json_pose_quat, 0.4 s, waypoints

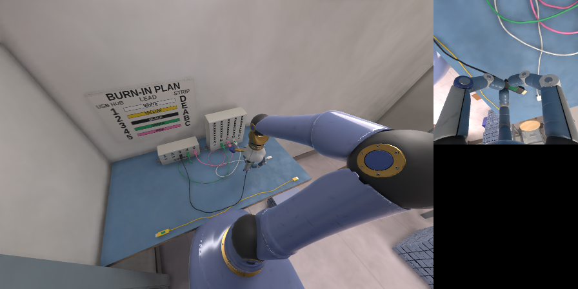R 316 -165 860, 2 -3 -100, 56 -83 3, 11, tips 0 -11 130, 14 5 133, -14 4 133. Base. Camera 14 122 1419, 64 -25 -73, -37 -93 0
{"arm": {"position": [0.316, -0.165, 0.860], "rotation": [0.015, 0.956, 0.292, 0.004], "gripper": 0.011, "thumb": [0.000, -0.011, 0.130], "index": [0.014, 0.005, 0.133], "middle": [-0.014, 0.004, 0.133]}, "base": [0.000, 0.000, 0.000]}

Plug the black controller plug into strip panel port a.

{"arm": {"position": [0.387, -0.113, 0.860], "rotation": [0.021, 0.854, 0.520, 0.013], "gripper": 0.000, "thumb": [0.000, -0.010, 0.130], "index": [0.006, 0.003, 0.128], "middle": [-0.005, 0.003, 0.128]}}
